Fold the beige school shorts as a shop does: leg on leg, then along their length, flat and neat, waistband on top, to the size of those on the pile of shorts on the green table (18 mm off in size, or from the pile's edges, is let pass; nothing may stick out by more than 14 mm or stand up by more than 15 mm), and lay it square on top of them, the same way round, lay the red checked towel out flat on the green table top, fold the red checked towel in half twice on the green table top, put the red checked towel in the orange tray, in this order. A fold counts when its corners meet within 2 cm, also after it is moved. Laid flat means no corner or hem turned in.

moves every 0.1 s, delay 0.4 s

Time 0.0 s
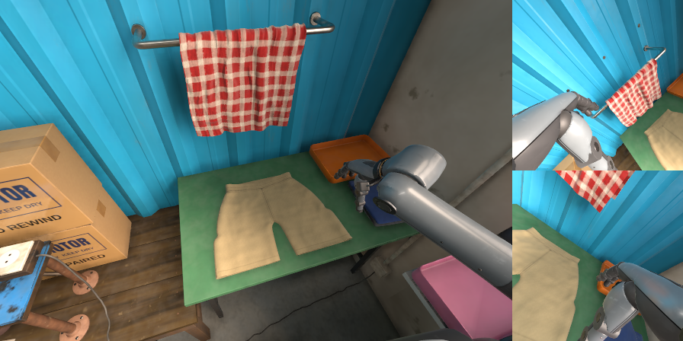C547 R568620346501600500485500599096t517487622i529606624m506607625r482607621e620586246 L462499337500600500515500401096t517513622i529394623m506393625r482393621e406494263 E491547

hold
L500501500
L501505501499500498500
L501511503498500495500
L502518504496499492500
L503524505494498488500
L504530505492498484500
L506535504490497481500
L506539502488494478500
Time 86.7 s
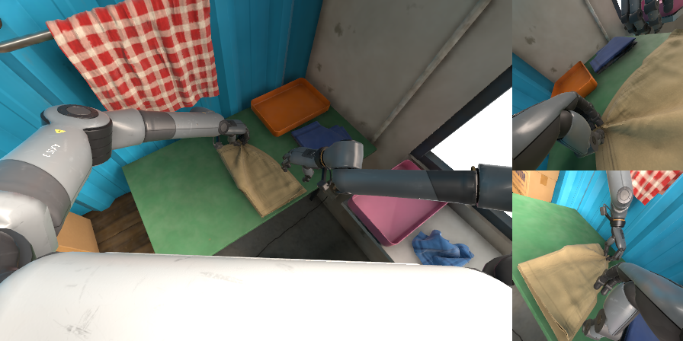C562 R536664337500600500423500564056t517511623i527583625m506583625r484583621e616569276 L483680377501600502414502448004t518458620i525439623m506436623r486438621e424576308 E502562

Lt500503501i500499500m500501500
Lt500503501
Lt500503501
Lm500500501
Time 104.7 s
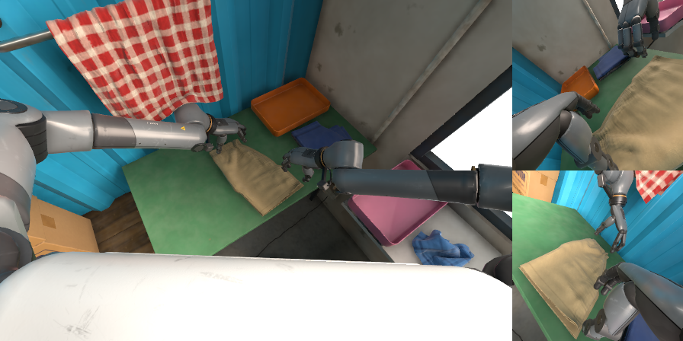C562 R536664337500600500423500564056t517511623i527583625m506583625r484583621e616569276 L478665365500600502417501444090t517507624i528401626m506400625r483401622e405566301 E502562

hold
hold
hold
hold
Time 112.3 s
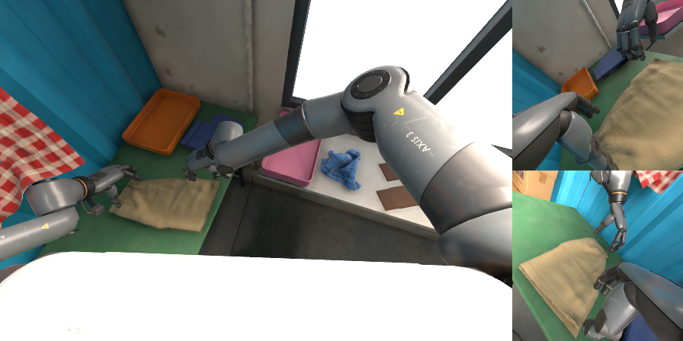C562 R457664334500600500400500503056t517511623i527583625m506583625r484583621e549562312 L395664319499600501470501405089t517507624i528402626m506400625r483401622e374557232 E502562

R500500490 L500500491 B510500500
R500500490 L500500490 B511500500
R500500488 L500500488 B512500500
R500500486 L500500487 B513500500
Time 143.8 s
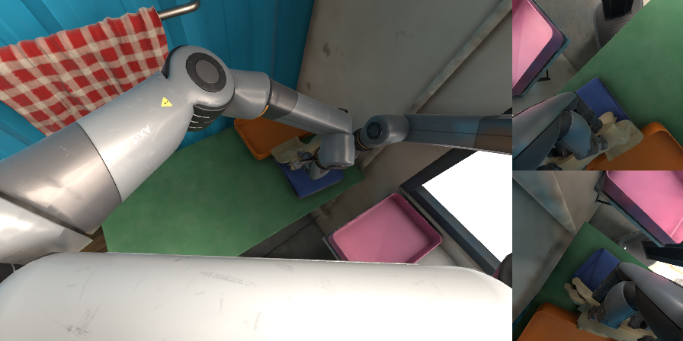C562 R567653357457553573510583445003t515530625i524549624m506551626r487548621e617550281 L538654343468553578462417541004t516470624i524451625m506450625r487451621e479553310 E502562

R506513488 L506512488e503518492
R505512488501500501500 L505513488502501500500e503517492
R505511489502500501500 L505512489502500500500e503517491
R505511488 L505511488e503516491
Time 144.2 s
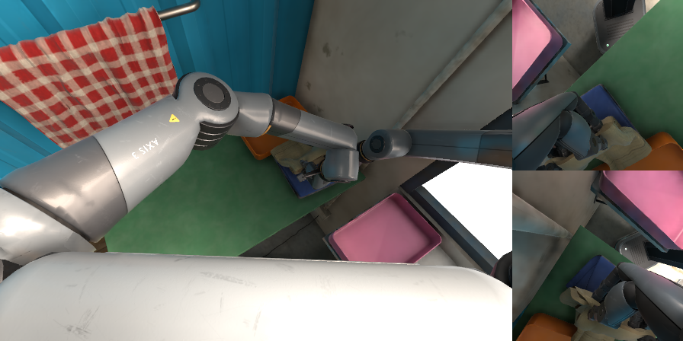C562 R569659352457551574509584447003t515530625i524549624m506551626r487548621e619552277 L541659337467552579463416540004t516470624i524451625m506450625r487451621e480562308 E502562

R505510489 L505510488501500500500e502516491
R505509490501500500500 L505509490e502516491
R504508491 L504508491e502513492
R503507493 L503507493e502510493
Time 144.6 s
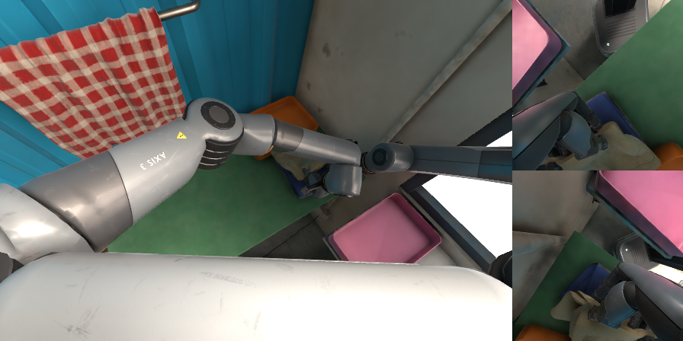C562 R572664347456549575508585448003t515530625i524549624m506551626r487548621e620555274 L544665332467550580464415538004t516470624i524451625m506450625r487451621e482570304 E502562

R502504496
hold
hold
hold
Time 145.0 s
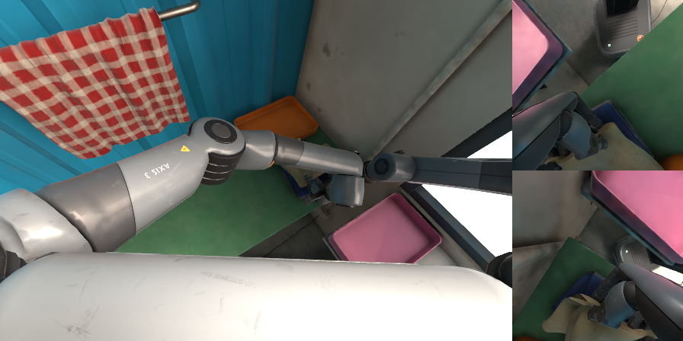C562 R574669342456549575508586449003t515530625i524549624m506551626r487548621e621558271 L545669328467549581464414537004t516470624i524451625m506450625r487451621e483576300 E502562

L500500499501500501500
L500500499
R499499500 L500500499500500500500
hold
hold
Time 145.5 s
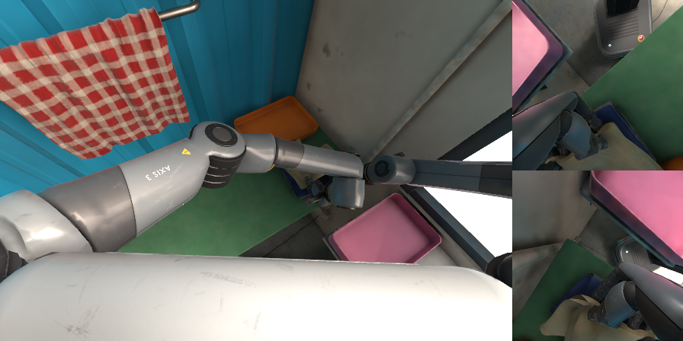C562 R574669342456549575508586449003t515530625i524549624m506551626r487548621e621558271 L546669327467549581464414537004t516470624i524451625m506450625r487451621e483578299 E502562

hold
R500500498501501501500 L500500499
R501501497 L500501498501501500500e498505499
R501502496501501501500 L500502497e497507498
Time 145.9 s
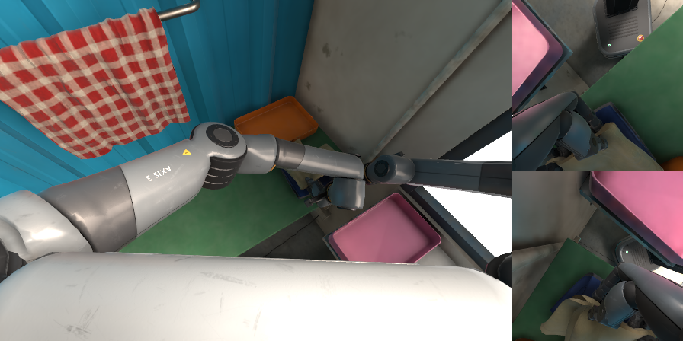C562 R574669342456549575508586449003t515530625i524549624m506551626r487548621e621558271 L546669327467548581465414537004t516470624i524451625m506450625r487451621e483578299 E502562

R501502496 L500502497501501501500e498506497
R501502495501501500500 L500502497501502501500e499506497
R501502494501502500500 L501502496e498507497
R501502494501502500500 L501502496501502500500e497505498
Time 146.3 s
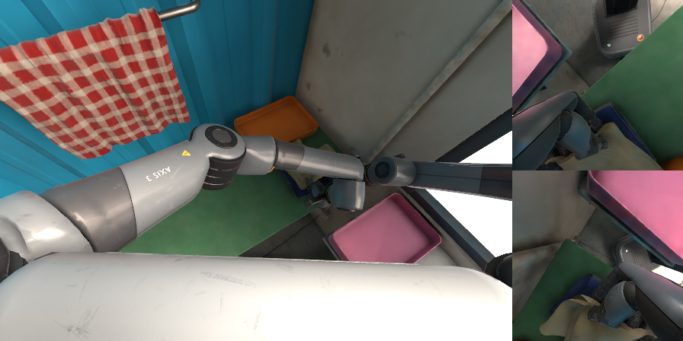C562 R574669341456548576507586450003t515530625i524549624m506551626r487548621e622558270 L546670327468548582465414537004t516470624i524451625m506450625r487451621e483578298 E502562

R501502495500502500500 L500502496e497505499
R501502495 L500502497500501500500e497505498
R501501496500501500500 L501501498500501500500e497505498
R501500498500501500500 L500501499500501500500
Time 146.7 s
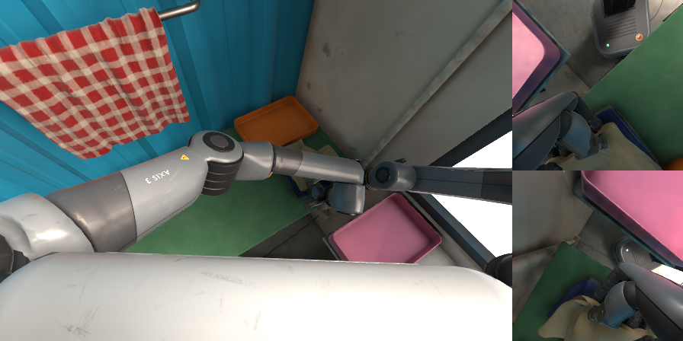C562 R575670339458547578505587451003t515530625i524549624m506551626r487548621e622559269 L546671325469547583466413537004t516470624i524451625m506450625r487451621e482581297 E502562

L500500499
hold
hold
hold
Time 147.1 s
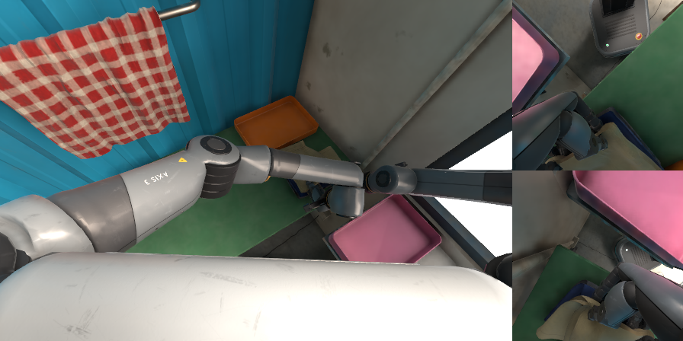C562 R575671337459547578504587450003t515530625i524549624m506551626r487548621e622558269 L547671324471547583467413537004t516470624i524451625m506450625r487451621e481583296 E502562

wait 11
R500500498 L500500498
R500501497 L500500497e498504498
hold
R500500499
hold
hold
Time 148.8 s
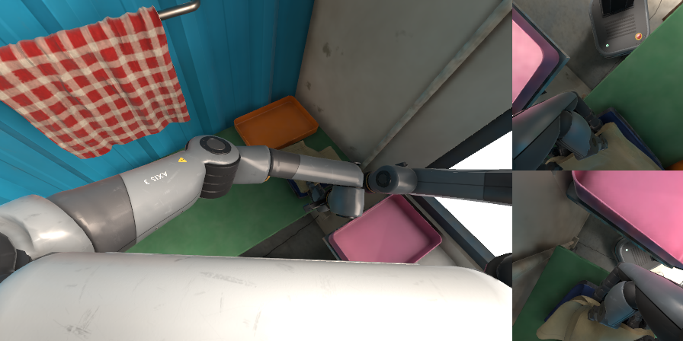C562 R575671337460547578504587450003t515530625i524549624m506551626r487548621e622558269 L547671324471547583467413537004t516470624i524451625m506450625r487451621e481583296 E502562

L500500499
hold
Rt506539484i498481491 Lt505464485
Rt505530489i499489495m500493496r500504500 Lt504472490i499512494m500505496r500497500
R500499500t503514496i501505501m500505499r499511501 Lt502487497i500497499m500494499r499489501e498504498
Rt502502498i501513500m500509498r499514500 Lt501499499i501487500m500489500r499486500
Rt502499499i501515501m500511499r499509500 Lt501501500i501485501m500488500r499489500
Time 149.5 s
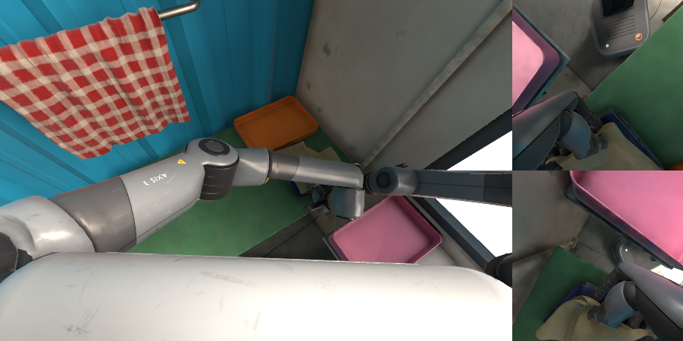C562 R576671336460547578504587450003t515530625i524549624m506551626r487548621e622558269 L547671323471547583467413537004t516470624i524451625m506450625r487451621e480584296 E502562

Ri501514499m500510499r499507499 Lt501503500i501489499m500490499r499493499
Rt501497500i501507499m500509500 Lm500493499r500497500
Rt500499500i500502499r500503500 Lt500501500i500500499m500495500
Rm500504500
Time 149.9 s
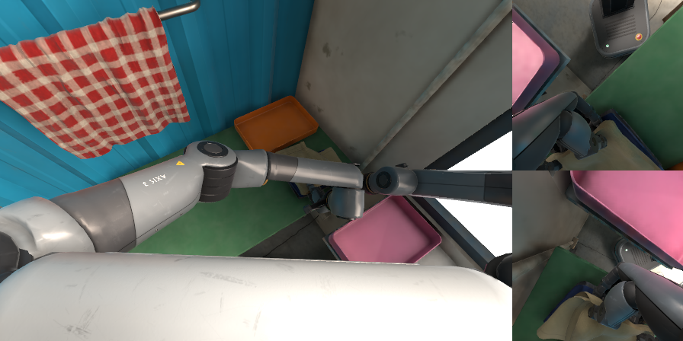C562 R576671337460547578504587450009t516532623i524557625m506558624r486559621e622558269 L547671323471547583467413537010t516468623i525442625m506441625r486440621e480586296 E502562

Rt500505499m500501500r500498500 Li500502501m500499501
Rt500511498i500497500m500497500 Lm500502501
R500499499t501518495i499493498m500495499 L500499500m500503500
R500498499t502519493i499491497m500494498 L500498500m500503500e497503499
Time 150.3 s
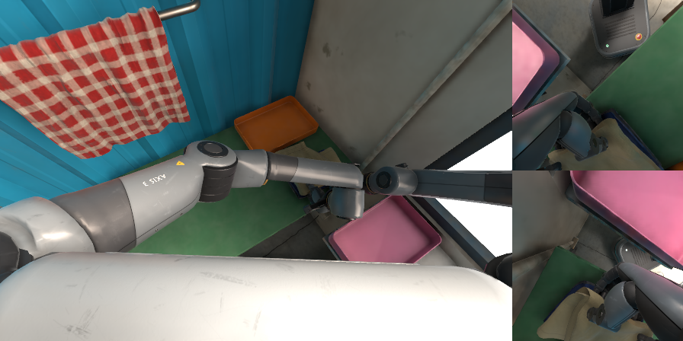C562 R576671337460547579504587450020t517529623i525566624m506567624r486564621e622558269 L547671323471547583467413537021t517470623i525434624m506433624r486435621e480586296 E502562

R500497499t501511496i500494498m500496499r500498500 L500497499e497504499
R500497497t501504499i500497500m500498500 L501497497
R502497495499500500500t501501500i500499500m500499500 L502498495499500500500
R503497493498500499500t501499500i500499500m500499500r500498500 L503497494498500499500
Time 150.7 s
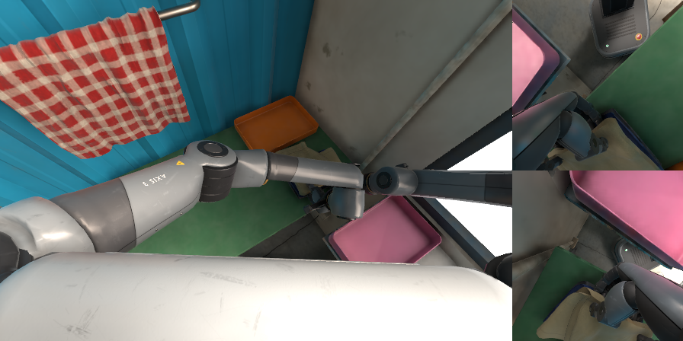C562 R576671336460547578504587450007t517540621i525562623m506564623r486562621e622558269 L547671323471547583467413537019t517471624i525436625m506434625r486435621e480585296 E502562

R504497492t500499501i500499500 L503497492498500499500
R504496491498500499500t500498501i500500501 L503496491498500499500
R503495490497500499500t500498501i500501501m500500501 L503495490497500499500
R504493491496500498500r500499500 L503493491496500498500
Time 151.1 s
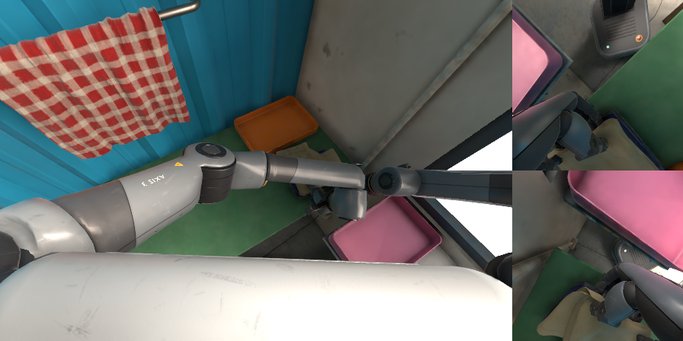C562 R576670335460548578504586449007t517539622i525562624m506564624r486561621e623556268 L547670322471548583467414538019t517471624i525436625m506436625r486435621e479586295 E502562

R504491491495500497500m500499500r500498500 L503491491495500498500
R502488492494500497500e499483505 L502489492494500498500
R499484494492500497500t500494501m500501500r500505500 L500485494492500496500
R496481497490500496500t500493501 L496481497491500496500e483493514
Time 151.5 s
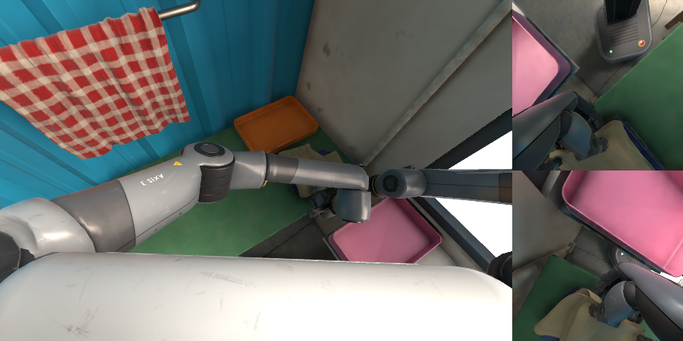C562 R578668330461552576506584446011t517536623i525563625m506564624r486560621e624552268 L549668318472552581465416542019t517471624i525436625m506436625r486435621e479586296 E502562

R492479501488500495500 L492478500489500496500e479492516
R490478504488500495500r500502500 L490478503488500495500
R493486503492500497500 L493486504
R497495501 L498496502498500499500
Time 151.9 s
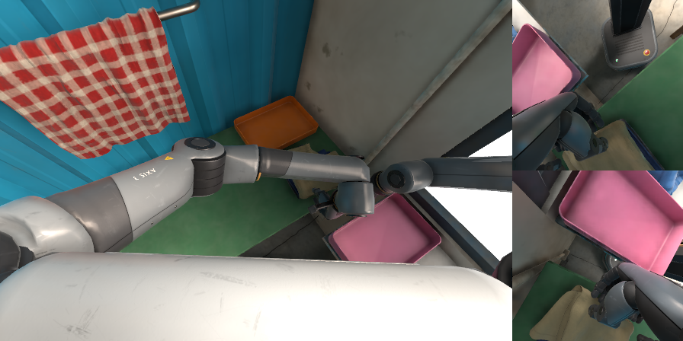C562 R578663327463561570509578438013t517533623i525563625m506564624r486561621e623545269 L549663314475561575461423551019t517471624i525436625m506436625r486435621e475586298 E502562

L501499499
hold
hold
hold
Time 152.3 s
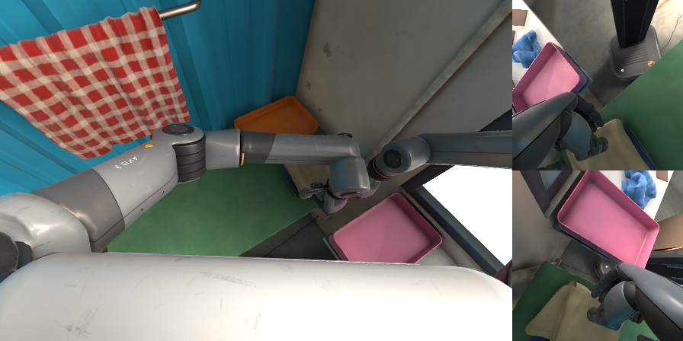C562 R576656327467572561513568428018t517529624i525563625m506564625r486564621e623540271 L547656315479572566458432560019t517471624i525436625m506436625r486435621e467583303 E502562

L498501501
R499500501
hold
hold
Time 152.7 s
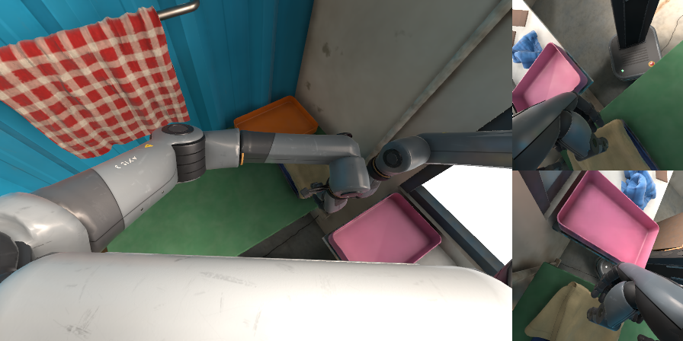C562 R575656328467572561513568428018t517529624i525563625m506564625r486564621e622540272 L547656315479572566458432560019t517471624i525436625m506436625r486435621e466583304 E502562

hold
hold
R501502498499500499500t500506500i499494500m500495500r500495500 L500502499498500500500t500495500i499506500m500505500r500506500
R503505496497499498500 L502506498497499499500
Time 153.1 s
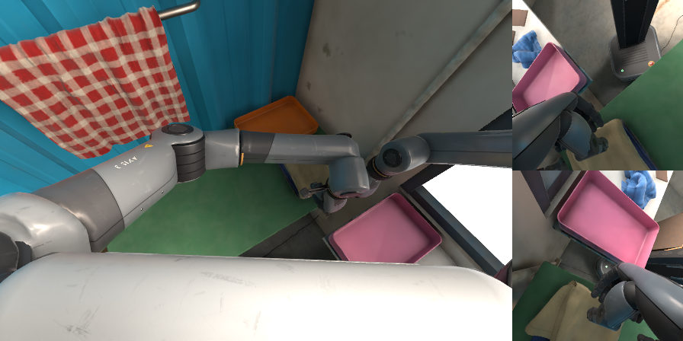C562 R575656328467572561513568428018t517529624i525563625m506564625r486564621e622540272 L546656315479572566458432560019t517471624i525436625m506436625r486435621e466583304 E502562

R505508496495499497500t500506500i499494500m500495500r500495500 L504509498496499498500t500495500i499506500m500505500r501506500
R506509495494500497500t500502500i500498500m500499500r500496500 L504510498495500498500t500496500m500504500
R506511495494500497500t500507498i500495498m500498499 L504512498495500497500t500493498i500505498m500502499
R506513496494499497500t500501500i500499500m500497500 L504513498494499497500t500499500i500501500m500502500
R505514496493499497500 L504514498494499497500t500496499i500503499m500502500e502504496
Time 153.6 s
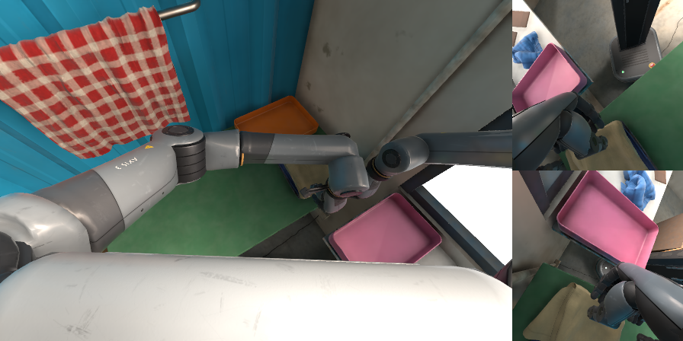C562 R576657327468573560515566426010t517533624i525559625m506561625r486561621e622540273 L547657314479573564457434561012t517468624i525440625m506439625r486440621e466584303 E502562

R505514497493500497500 L504515498494500497500t501491497i500505498m500503499e503500498
R505515497493500497500i500501500 L503516499494500497500t500501501i500499500m500501500e503502497
R504516497493499497500 L503516500494499497500m500499500
R503516498494499497500 L502515500494499497500e503504496
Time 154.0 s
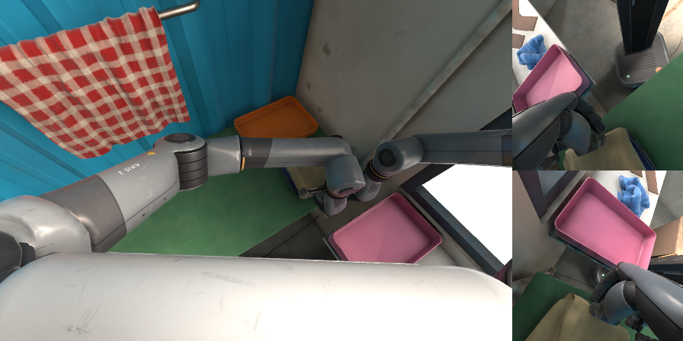C562 R579662325471580552518558421001t517539623i524555624m506558624r487557621e620543276 L549663313481579558454441566002t517462623i524445624m506443624r487443621e467587301 E502562

R503515499495500497500 L502514500495500498500e504501497
R502514500495500498500 L502513500496500498500e504502496
R502511500496499498500 L501511500496500498500
R501506500 L500506500
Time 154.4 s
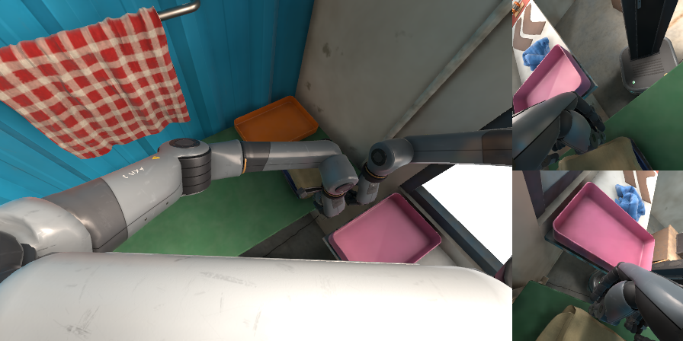C562 R581669323474586543521548415003t517536624i524556625m506556625r487557621e617548281 L550670312484585550451449571000t517461623i524445624m506444624r487443621e468589299 E502562

hold
hold
hold
hold
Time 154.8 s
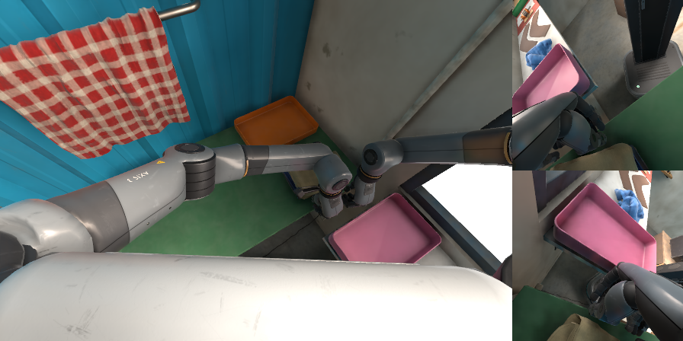C562 R582675323476590536523541412004t517536624i524557625m506556625r487557621e614553285 L551676312486589544449456574003t517463624i524444624m506443624r487443621e470590297 E502562

hold
R501500500
L501499500
hold
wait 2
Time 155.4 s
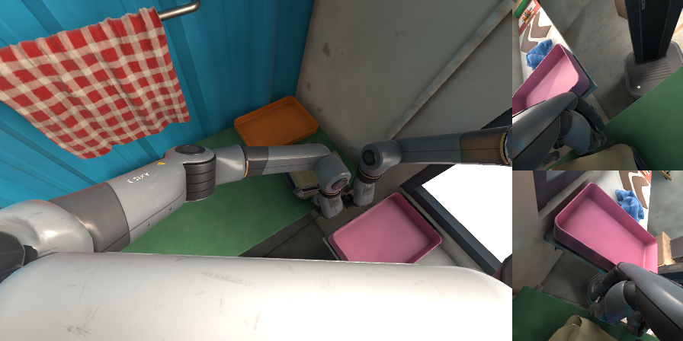C562 R582676323477590536523541412004t517536624i524557625m506556625r487557621e614553285 L551676312487589544449456574003t517463624i524444624m506443624r487443621e470590297 E502562

R500500501 L499500501
R499500502
R498500503 L499500502
R498500503 L499500502
R498499504 L499500502
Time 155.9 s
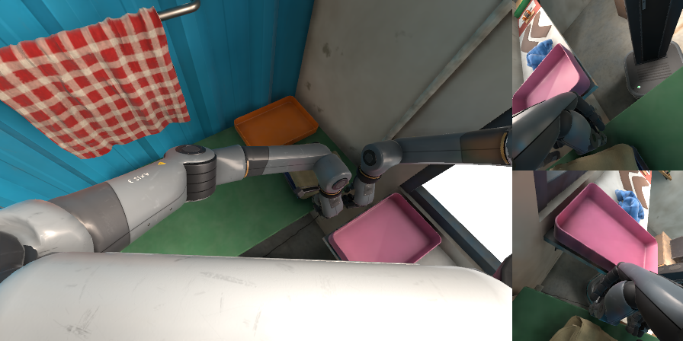C562 R583676323477590536523541412004t517536624i524557625m506556625r487557621e614553285 L552676312487589544449456574003t517463624i524444624m506443624r487443621e470590297 E502562

R498499504 L499500503
R498500505 L499500503
R499500505 L499500503
R499500504 L499500503
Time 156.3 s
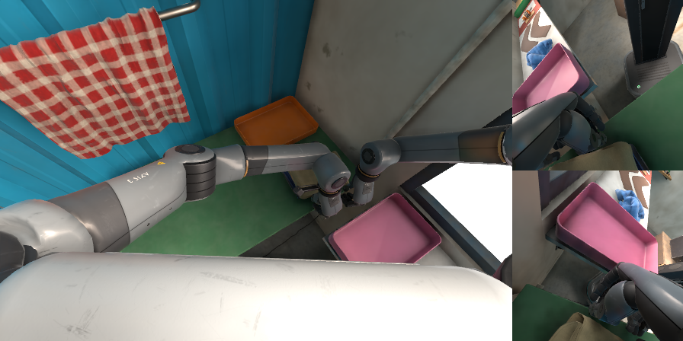C562 R582676324477590536523541412004t517536624i524557625m506556625r487557621e613554285 L551676313487589544449456574003t517463624i524444624m506443624r487443621e470590297 E502562

R498500504 L499500502
R498500504 L499499502
R498500503 L499499502
R498500503 L499500502
